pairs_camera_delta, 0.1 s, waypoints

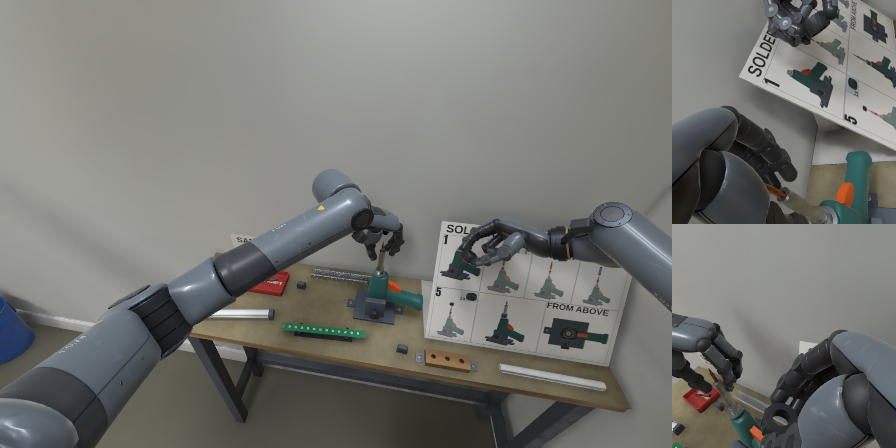R 286 64 625, -80 55 25, -19 -62 76, 23, tips 17 28 124, 25 67 125, 6 66 124, -14 43 56. L 108 64 698, 4 75 66, -90 31 -30, 27, tips 17 -25 124, 25 -69 125, 6 -69 125, -13 -40 66. Base. Camera 708, 0 -78 -63

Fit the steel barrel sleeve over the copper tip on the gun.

R: grip=-14 thumb thumb_x=+0 thumb_y=+15 thumb_z=-5 index index_x=+1 index_y=-7 index_z=-1 middle middle_x=+0 middle_y=-8 middle_z=-4 ring ring_x=+0 ring_y=+0 ring_z=+0 | L: position x=+0 y=-12 z=-10 rotation rx=-0.5 ry=-0.4 rz=-0.4 thumb thumb_x=+0 thumb_y=+0 thumb_z=+0 index index_x=+0 index_y=+0 index_z=+0 middle middle_x=+0 middle_y=+0 middle_z=+0 ring ring_x=+0 ring_y=+0 ring_z=+0 | base forward=+0 left=+0 turn_left=+0.0
